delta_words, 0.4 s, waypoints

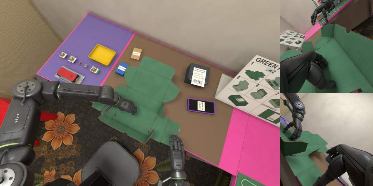R 166 672 -45, 1 78 62, 2 -62 78, 81, tips 13 -10 103, 18 90 104, 3 89 105, -10 90 102, -24 88 85. L -54 739 132, 0 100 -4, -96 1 28, 48, tips 12 -9 104, 18 -70 105, 3 -70 106, -11 -71 102, -22 -69 93. Base. Camera 1556, 2 95 32, 100 -2 0

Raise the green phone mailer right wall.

R right 9 down 55 away 14 tipaway 7 close 1t500501500i500500500m500500500r500500500l500500501 L left 1 down 7 near 1 tipleft 1 open 4t500500500i500499500m499492502r500500500l499497499
